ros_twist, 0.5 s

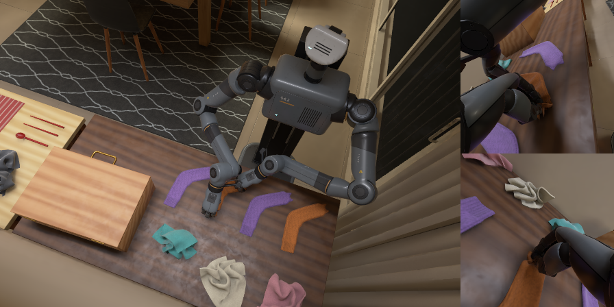R 524 -195 816, 0 0 -100, 100 -1 0, 0, tips 17 51 118, 24 56 124, 6 56 123, -13 53 121. L 359 -113 817, 2 -1 -100, -63 78 -2, 0, tips 17 -45 120, 25 -58 125, 6 -57 124, -13 -52 121. Base. Camera 861 -95 2074, -45 -9 -89, -34 94 8

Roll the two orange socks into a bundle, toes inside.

right_twist: {linear: {x: 0.000, y: 0.001, z: 0.001}, angular: {x: 0.00, y: 0.00, z: -0.02}}
right_gripper: {position: 0.000}
right_thumb: {thumb_x: 0.000, thumb_y: 0.000, thumb_z: 0.000}
right_index: {index_x: 0.000, index_y: 0.000, index_z: 0.000}
right_middle: {middle_x: 0.000, middle_y: 0.000, middle_z: 0.000}
right_ring: {ring_x: 0.000, ring_y: -0.003, ring_z: 0.000}
left_twist: {linear: {x: -0.002, y: 0.002, z: -0.002}, angular: {x: 0.01, y: 0.01, z: -0.01}}
left_gripper: {position: 0.000}
left_thumb: {thumb_x: 0.000, thumb_y: 0.000, thumb_z: 0.000}
left_index: {index_x: 0.000, index_y: 0.000, index_z: 0.000}
left_middle: {middle_x: 0.000, middle_y: 0.000, middle_z: 0.000}
left_ring: {ring_x: 0.000, ring_y: 0.000, ring_z: 0.000}
cmd_vel: {linear: {x: 0.000, y: 0.000}, angular: {z: 0.000}}
